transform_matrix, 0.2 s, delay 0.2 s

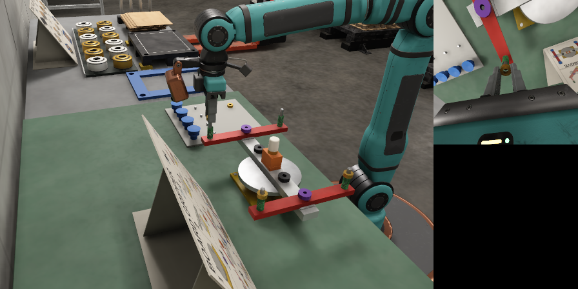R 607 -93 159, 0 0 -100, 17 99 0, 21. Base. Camera 942 716 632, -34 -77 -54, -92 38 4
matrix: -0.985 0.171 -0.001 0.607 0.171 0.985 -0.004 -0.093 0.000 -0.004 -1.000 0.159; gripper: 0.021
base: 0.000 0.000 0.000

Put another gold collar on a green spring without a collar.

matrix: -0.985 0.171 -0.001 0.607 0.171 0.985 -0.004 -0.093 0.001 -0.004 -1.000 0.137; gripper: 0.015
